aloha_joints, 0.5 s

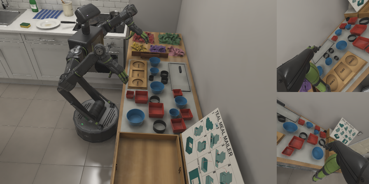R joints 92 72 -49 107 -98 101 -150, 434 -372 309, 0 0 -100, 100 0 0, 96, tips 15 -12 123, 21 106 124, 4 106 125, -13 107 122, -28 104 102. L joints 125 29 -82 107 90 -97 78, 422 63 335, 0 0 -100, -100 0 0, 96, tips 15 36 106, 21 -130 107, 4 -130 108, -13 -131 105, -30 -123 86. Torso joints 411. Base. Camera 815 -1296 1140, -18 70 -69, 95 29 5
[2.175, 0.513, -1.433, 1.874, 1.573, -1.694, 1.361, 1.00, 0.015, 0.036, 0.106, 0.021, -0.130, 0.107, 0.004, -0.130, 0.108, -0.013, -0.131, 0.105, -0.030, -0.123, 0.086, 1.614, 1.250, -0.847, 1.860, -1.704, 1.760, -2.611, 1.00, 0.015, -0.012, 0.123, 0.021, 0.106, 0.124, 0.004, 0.106, 0.125, -0.013, 0.107, 0.122, -0.028, 0.104, 0.102, 0.411, 0.000, 0.000, 0.000]

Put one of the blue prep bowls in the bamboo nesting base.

[2.176, 0.513, -1.433, 1.875, 1.574, -1.695, 1.362, 1.00, 0.015, 0.036, 0.107, 0.021, -0.130, 0.107, 0.004, -0.131, 0.108, -0.013, -0.131, 0.104, -0.031, -0.125, 0.083, 1.614, 1.251, -0.846, 1.861, -1.703, 1.760, -2.610, 1.00, 0.015, -0.012, 0.123, 0.021, 0.106, 0.124, 0.004, 0.106, 0.125, -0.013, 0.107, 0.122, -0.028, 0.104, 0.102, 0.411, 0.050, -0.125, -0.041]
